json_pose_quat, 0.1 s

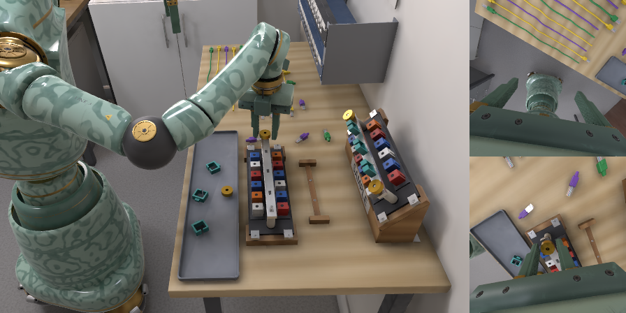R 592 -323 86, 0 0 -100, 86 -51 0, 32. L 457 48 228, 0 0 -100, 0 -100 0, 110. Camera 360 -968 625, 18 72 -67, 96 -27 -4
{"right": {"position": [0.592, -0.323, 0.086], "rotation": [0.001, -0.869, -0.494, 0.000], "gripper": 0.032}, "left": {"position": [0.457, 0.048, 0.228], "rotation": [0.000, -1.000, 0.000, 0.001], "gripper": 0.110}}

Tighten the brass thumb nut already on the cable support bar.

{"right": {"position": [0.592, -0.323, 0.085], "gripper": 0.000}, "left": {"rotation": [0.000, -1.000, 0.000, 0.000]}}
